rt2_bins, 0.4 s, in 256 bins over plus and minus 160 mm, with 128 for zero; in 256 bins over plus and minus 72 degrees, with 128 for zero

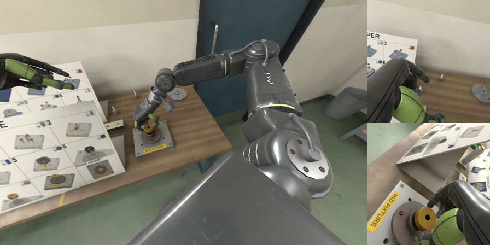R 426 -131 997, -1 -1 -100, 31 95 -1, 30, tips 15 16 124, 15 78 125, 6 43 74, -10 40 66, -22 40 59. L 523 15 1237, 0 -73 -68, -100 -1 0, 40, tips 15 -9 124, 15 -85 125, 6 -43 74, -10 -40 66, -22 -39 59. Base. Head -39 51. Camera 83 -48 1424, 49 -40 -78, -63 -78 0

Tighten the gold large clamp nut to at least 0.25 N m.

0 129 128 128 128 128 197 175 128 128 128 128 128 128 128 128 128 128 128 128 129 127 129 128 128 128 128 128 128 149 128 128 128 128 128 128 128 128 128 128 128 128 128 128 128 128 128 128 128 128
